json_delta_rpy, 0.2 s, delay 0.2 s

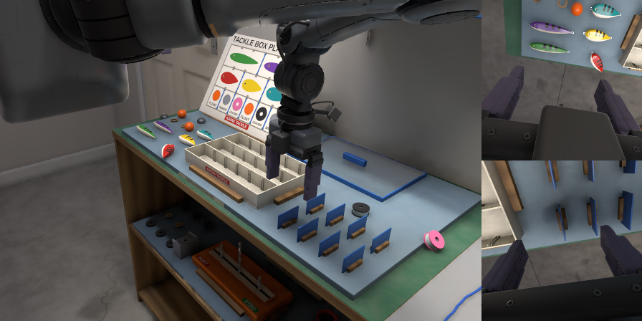R 358 -217 116, 0 0 -100, 0 -100 0, 94. L 389 367 288, 0 0 -100, 0 -100 0, 94. Base. Camera -153 -692 510, 56 70 -45, 78 -62 1

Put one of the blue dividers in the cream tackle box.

{"right": {"position": {"x": 0.0, "y": -0.2, "z": -7.1}, "grip": 0.57}}
